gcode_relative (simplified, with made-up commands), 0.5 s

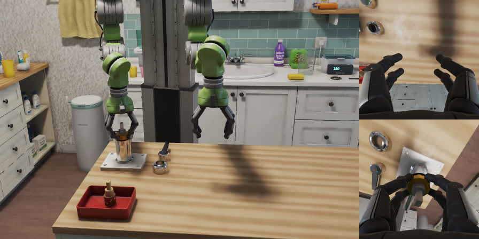R 486 25 119, 0 0 -100, 57 -82 0, 23, tips 20 -20 145, 18 19 145, -18 23 146, -18 -26 146. L 535 369 189, -1 0 -100, -20 98 0, 70, tips 19 43 147, 18 -43 147, -18 -43 147, -18 43 146. Base. Camera 1562 591 633, -89 -29 -36, -30 95 -2

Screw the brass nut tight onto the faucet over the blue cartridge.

T1 G91 G1 X-0.9 Y-0.4 Z-0.2 A0.2 B-0.2 C-56.5 S7.4
T1 M100 (thumb) -0.2 2.6 -2.1
T1 M100 (index) 0.0 -5.0 -3.0
T1 M100 (middle) 0.0 -3.8 -3.0
T1 M100 (ring) 0.0 4.3 -2.0
T2 G91 G1 X-0.1 Y-0.3 Z0.2 A0.0 B0.0 C0.0 S70.3
